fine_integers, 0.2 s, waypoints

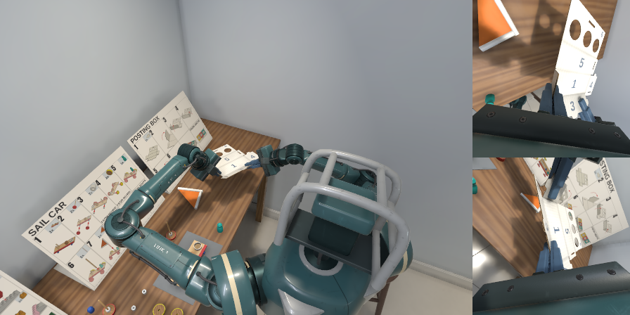R 524 1 936, 49 65 -58, 63 19 75, 1. L 524 133 934, 24 -49 -84, 37 -76 54, 1. Base. Camera -194 277 1730, 68 -21 -70, -29 -96 0
52399,110,93568,13430,23328,13803,105,52378,13267,93423,25155,5784,1694,103,0,0,0

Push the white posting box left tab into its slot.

51962,-948,93439,13534,23651,12680,25,51836,11698,92599,26784,5300,2429,11,0,-1,0
